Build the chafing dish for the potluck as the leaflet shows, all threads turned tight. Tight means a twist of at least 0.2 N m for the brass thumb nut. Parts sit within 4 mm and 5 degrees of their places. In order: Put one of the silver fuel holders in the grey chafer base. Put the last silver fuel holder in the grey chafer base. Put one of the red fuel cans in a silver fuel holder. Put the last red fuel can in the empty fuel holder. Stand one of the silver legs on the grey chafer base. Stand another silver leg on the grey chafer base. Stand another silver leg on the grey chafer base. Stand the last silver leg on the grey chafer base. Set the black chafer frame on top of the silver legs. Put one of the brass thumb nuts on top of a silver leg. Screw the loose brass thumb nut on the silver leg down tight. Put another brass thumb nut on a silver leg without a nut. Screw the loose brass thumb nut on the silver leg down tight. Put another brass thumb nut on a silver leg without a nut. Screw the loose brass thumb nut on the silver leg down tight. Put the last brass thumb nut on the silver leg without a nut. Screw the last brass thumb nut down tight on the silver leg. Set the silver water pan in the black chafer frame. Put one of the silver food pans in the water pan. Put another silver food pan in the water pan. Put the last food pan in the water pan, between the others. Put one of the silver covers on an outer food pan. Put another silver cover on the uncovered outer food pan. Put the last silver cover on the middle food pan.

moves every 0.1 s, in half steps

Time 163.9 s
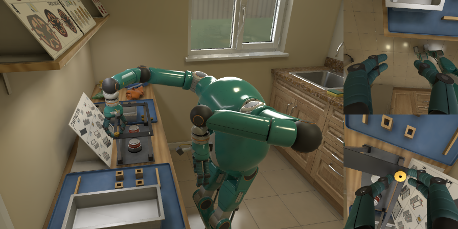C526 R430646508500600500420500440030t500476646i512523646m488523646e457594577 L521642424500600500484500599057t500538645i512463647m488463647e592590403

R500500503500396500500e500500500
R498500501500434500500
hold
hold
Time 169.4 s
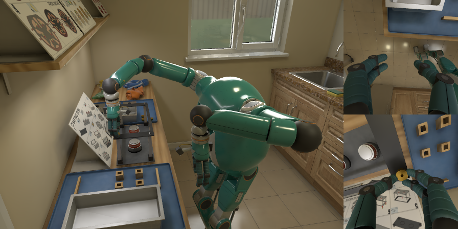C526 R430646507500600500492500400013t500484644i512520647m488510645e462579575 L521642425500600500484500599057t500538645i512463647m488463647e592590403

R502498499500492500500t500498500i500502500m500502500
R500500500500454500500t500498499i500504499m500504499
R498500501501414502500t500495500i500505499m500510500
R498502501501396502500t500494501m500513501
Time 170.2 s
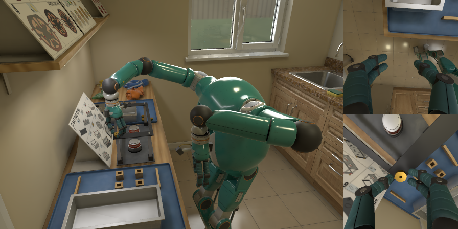C526 R430646507500600500589500454030t500476645i512524646m488523647e460583575 L521642425500600500484500599057t500538645i512463647m488463647e592590403

R500500500500390503500
R502500499500390500500
R502502499500388500500
R500500497498388501500
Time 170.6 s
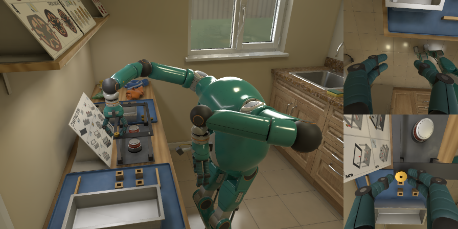C526 R430646507500600500594500534029t500476645i512523646m488523647e459586576 L521642425500600500484500599057t500538645i512463647m488463647e592590403

R500500500498390501500
R500498500501390502500
R502500499501388502500
R502500499498388501500e498504501
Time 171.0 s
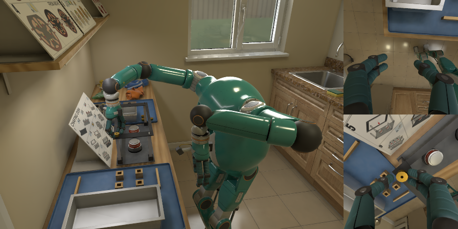C526 R430646506500600500538500593029t500476645i512523646m488523647e458589576 L521642425500600500484500599057t500538645i512463647m488463647e592590403

R503500500500390500500
R501498502500390500500
R501502502500388500500
R500500500498388501500
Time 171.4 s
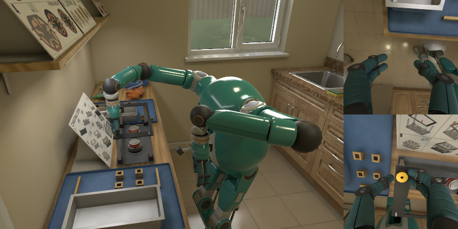C526 R431646507500600500457500590029t500476645i512523646m488523647e458590576 L521642425500600500484500599057t500538645i512463647m488463647e592590403

R500500500498390501500
R501500502498390501500
R501500502501388502500
R500498500501388502500
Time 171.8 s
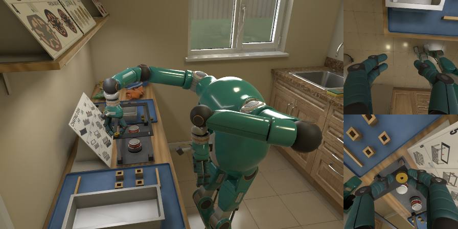C526 R431646507500600500404500528029t500476645i512523646m488523647e457593577 L521642425500600500484500599057t500538645i512463647m488463647e592590403

R500500500500388500500
R500502503500390500500e500502503
R500502503498390501500
R498498501498388501500
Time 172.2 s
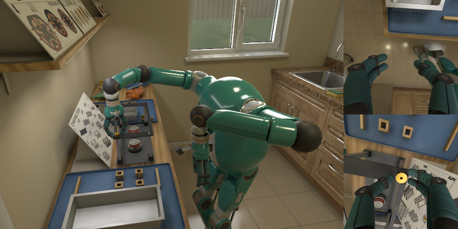C526 R431646507500600500415500448029t500476645i512523646m488523647e457594577 L521642425500600500484500599057t500538645i512463647m488463647e592590403

R498500501500396500500
R500500500500436500500
R500500500500476500500
hold
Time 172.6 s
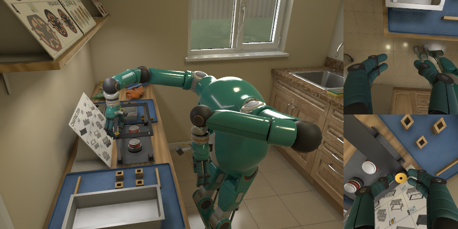C526 R431646507500600500450500413029t500476645i512523646m488523647e457595577 L521642424500600500484500599057t500538645i512463647m488463647e592590403

hold
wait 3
R500502500
hold
hold
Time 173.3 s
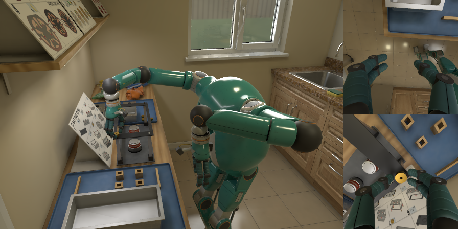C526 R431646507500600500450500413029t500476645i512523646m488523647e457595577 L521642425500600500484500599057t500538645i512463647m488463647e592590403

hold
R498500501t500505500i500496500m500495500
R497500503500502500500
Rt500505500i500496500m500495500
R500500500500502500500t500505500i500496500m500495500
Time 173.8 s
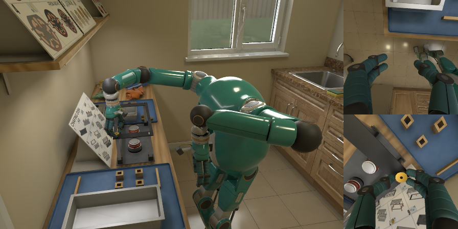C526 R430646508501600500449500414021t500480646i512519646m488518647e457595577 L521642425500600500484500599057t500538645i512463647m488463647e592590403

R500500500500502500500t500499500i500496500m500495500
R500500500500510500500t500499500i500496500m500495500
R500500500500546500500t500507497i500496499m500496498
R503500500500584500500t500520492i500489496m500488495
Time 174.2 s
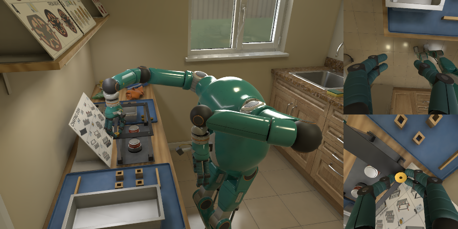C526 R430646508500600500430500428018t500481645i512516646m488515647e457595577 L521642424500600500484500599057t500538645i512463647m488463647e592590403

R503500500500604500500t500530485i500482492m500481491
R502498499502610499500t500530484i500480490m500478489
R502498496502610499500i500479490m500477489e503486497
R502498496500610500500
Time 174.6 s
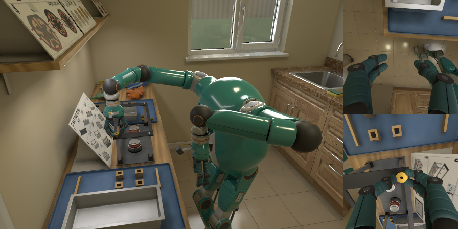C526 R431646507500600500400500502015t500484645i512516646m488515646e457593577 L521642425500600500484500599057t500538645i512463647m488463647e592590403

R500498497500612500500
R500498497499612498500
R502498496499610498500
R500498497500610500500
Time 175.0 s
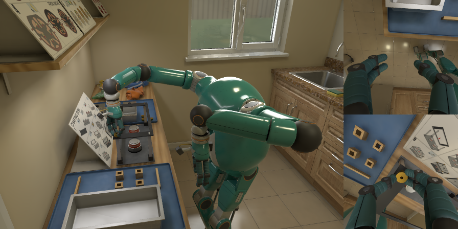C526 R431646507500600500434500575015t500484645i512516646m488515646e457591577 L521642425500600499484500599057t500538645i512463647m488463647e592590403

R499498496500612500500
R497498497499612498500
R497498497499612498500e505486496
R496498498500612500500
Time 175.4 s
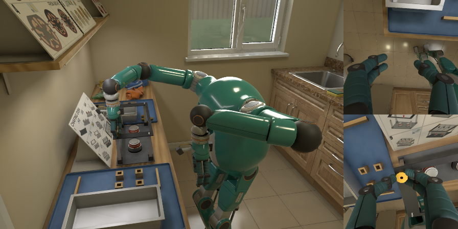C526 R430646506500600500512500599015t500484645i512516646m488515646e458589576 L521642425500600499484500599057t500538645i512463647m488463647e592590403

R499498498500610500500
R499498498499610498500
R497498500499612498500
R496498501500612500500
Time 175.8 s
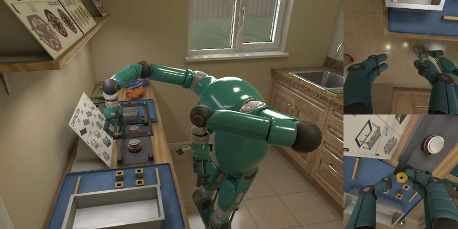C526 R430646506500600500582500558015t500484645i512516646m488515646e459588576 L521642425500600500484500599057t500538645i512463647m488463647e592590403

R498498501502612499500
R498498501500610500500
R498498501500610500500e506482501
R500498503499612498500
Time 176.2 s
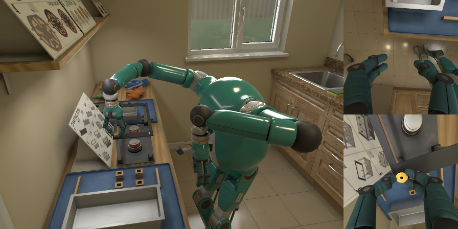C526 R430646507500600500598500478015t500484645i512516646m488515646e460585575 L521642425500600500484500599057t500538645i512463647m488463647e592590403

R500498503500612500500
R500498503500612500500
R501498502500610500500
R503498503502610499500
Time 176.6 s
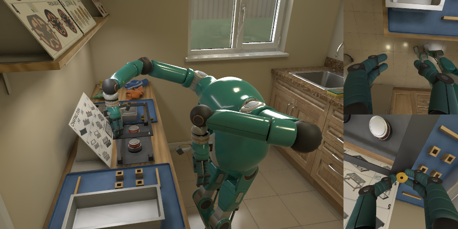C526 R430646507500600500550501413015t500484645i512516646m488515646e460582575 L521642425500600500484500599057t500538645i512463647m488463647e592590403

R503498503500612497500
R501498502499604498500
R501498502500564500500
R500498500500524500500
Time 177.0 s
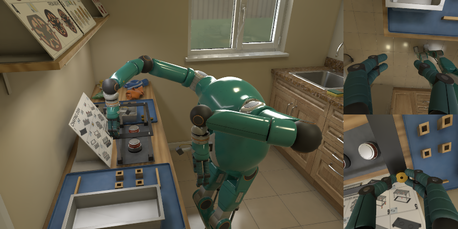C526 R430646508500600500492500400015t500484645i512516646m488515646e461580575 L521642425500600500484500599057t500538645i512463647m488463647e592590403

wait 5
R500496500
hold
hold
R502496499t500515494i500489496m500488495
R503496497t500501500i500499500m500499500
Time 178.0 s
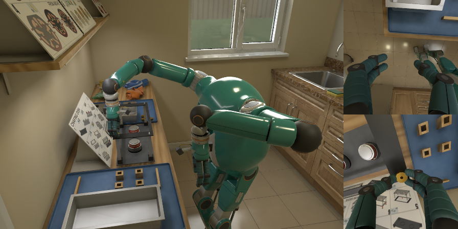C526 R430646508501600500491500400015t500483645i512517646m488516646e461580575 L521642425500600500484500599057t500538645i512463647m488463647e592590403

R503496497500498500500t500499500i500501500m500501500
R502498499500490500500t500497500i500503500m500502500
R499498498500454500500t500497499i500504499m500503499
R498500501501414502500t500497499m500504499e500504500
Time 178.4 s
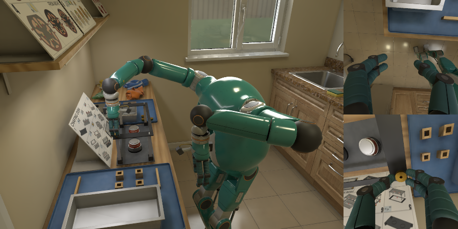C526 R430646507500600500516500401023t500479645i512520646m488518646e461580575 L521642425500600500484500599057t500538645i512463647m488463647e592590403

R498502501501396502500i500502500m500503500
R500500500500390500500m500504500
R500504500500388500500t500499501i500501501
R499500498498388501500t500499501i500501501
